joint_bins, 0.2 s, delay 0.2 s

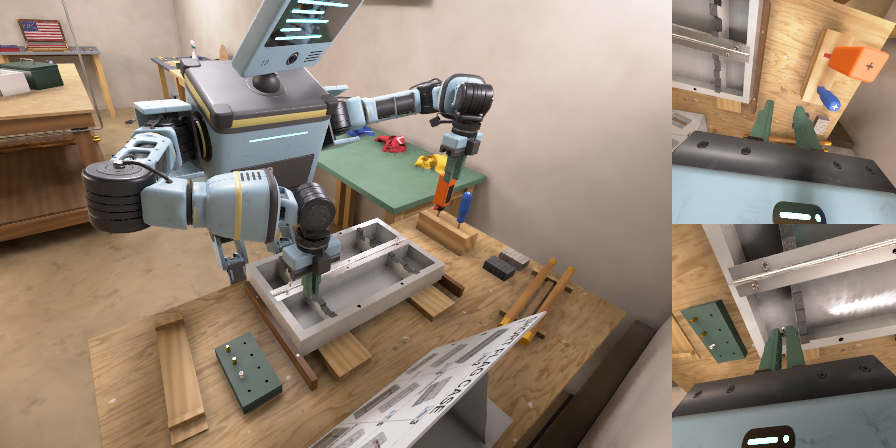R joints 116 29 -100 101 -86 83 -108, 476 -109 128, 1 0 -100, 0 100 0, 8. L joints 140 67 -103 106 105 -100 40, 437 377 273, 0 -1 -100, -1 100 -1, 28. Torso joints 458. Base. Camera 918 -407 643, -66 53 -54, 59 80 6

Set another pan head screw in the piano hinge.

129 108 133 127 130 129 147 0 128 128 128 128 128 128 128 65 128 128 128 128
